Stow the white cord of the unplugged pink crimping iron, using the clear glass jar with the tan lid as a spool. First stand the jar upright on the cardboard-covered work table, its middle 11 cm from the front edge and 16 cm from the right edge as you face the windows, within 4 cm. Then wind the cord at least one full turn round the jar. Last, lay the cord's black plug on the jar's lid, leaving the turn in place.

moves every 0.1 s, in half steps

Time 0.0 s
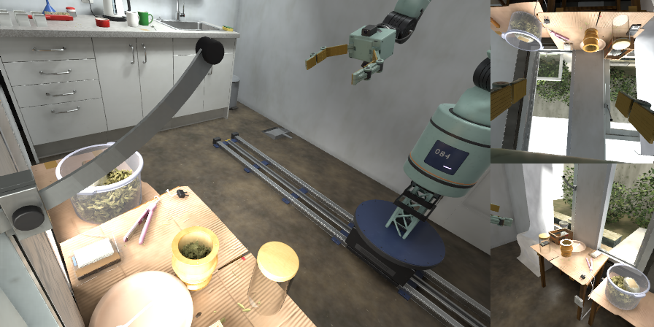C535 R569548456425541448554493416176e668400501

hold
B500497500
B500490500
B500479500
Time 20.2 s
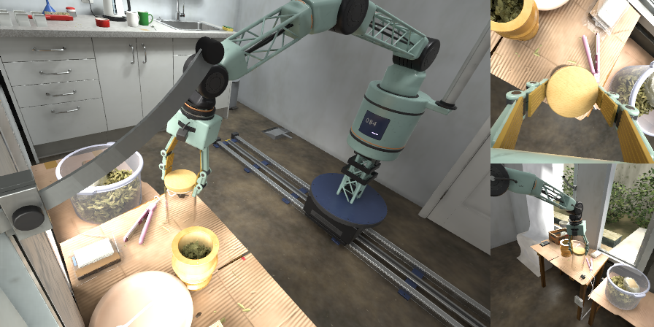C535 R467633410483599499410485540099e571506474

R500500500500500500526
hold
hold
hold
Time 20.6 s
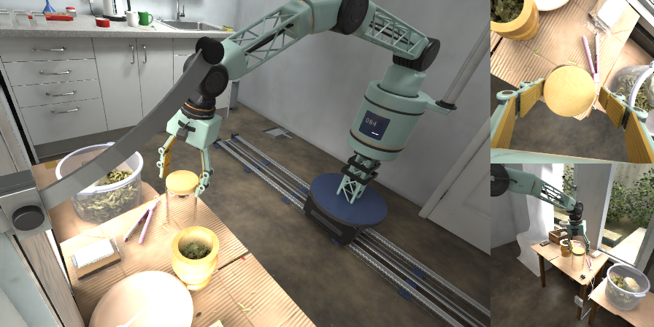C535 R467633409483599499410485540124e570506474

hold
hold
R501500503
R505492515497502501500
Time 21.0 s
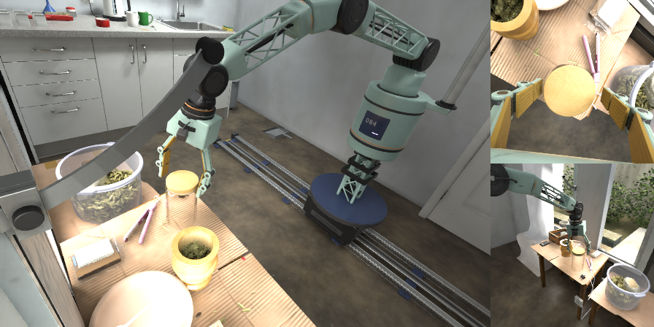C535 R467633410483599499410485540126e570506474

R512480532495504501500
R519464555492508502500
R526458572490512501500
R524468583485518498500
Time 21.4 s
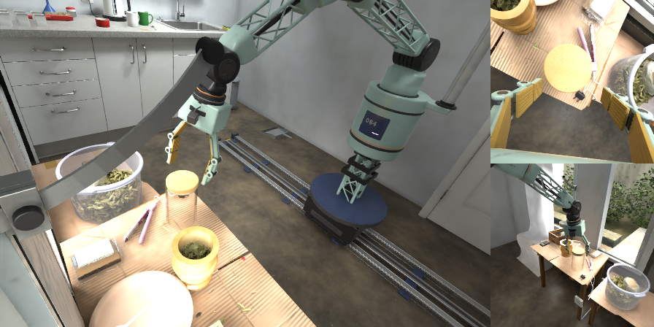C535 R471626422480598494413485548125e572486481

R517484583480522498500
R509500581479524497500
R505506576479526497500
R500514569480526495500
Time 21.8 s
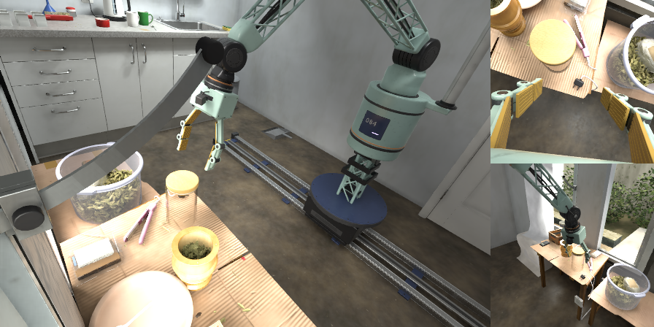C535 R473626439477596482424494565126e572469495

R498524561479526497500
R492534546479524497500
R487544534480522498500
R485546522485518498500
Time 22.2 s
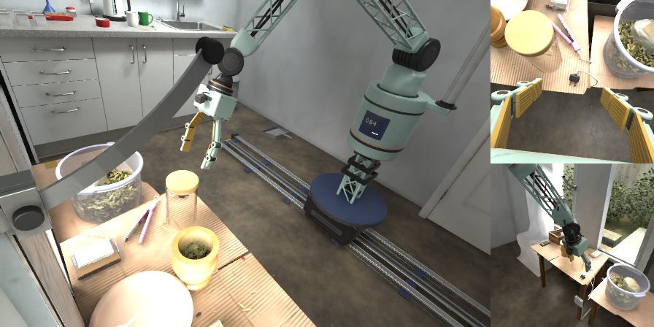C535 R472634447474593472436505577126e567469504

R489534515488514500500
R493516508
hold
R500500500500500500500
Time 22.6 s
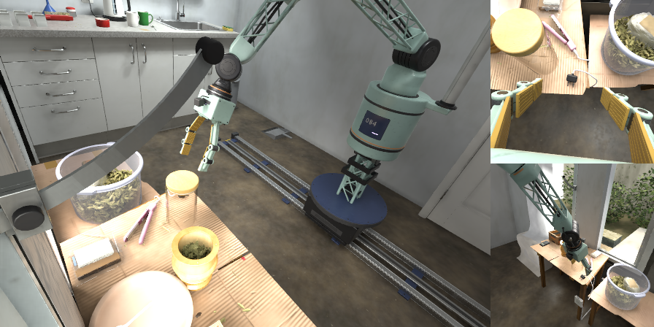C535 R470637449473591470440508579126e565472506

hold
R498502499500500500460
R495520493500500500460
R490544485500500500460
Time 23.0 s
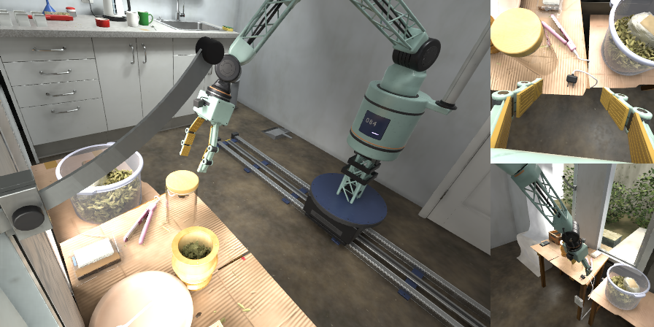C535 R470640448473591470440508579119e564473506

R484568479500498500460
R478574474499498502460
R478572474499500502468
R482566476499500502500
